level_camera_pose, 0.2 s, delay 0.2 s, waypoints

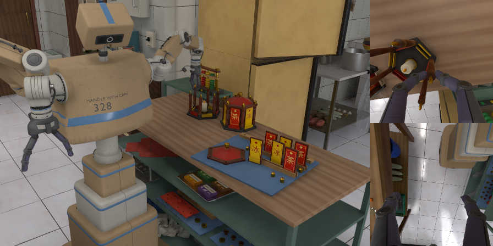R -422 547 1013, 0 100 0, 74 0 68, 126, tips 0 -74 146, 0 74 147. L 70 651 2128, 0 100 -1, -48 1 88, 11, tips 0 14 145, 0 -14 146. Base. Camera 790, 0 38 92, 100 -1 0
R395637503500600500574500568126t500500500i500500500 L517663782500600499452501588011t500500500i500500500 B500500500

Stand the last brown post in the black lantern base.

L517664782500600499452500588000t500483492i500526487 B499500500
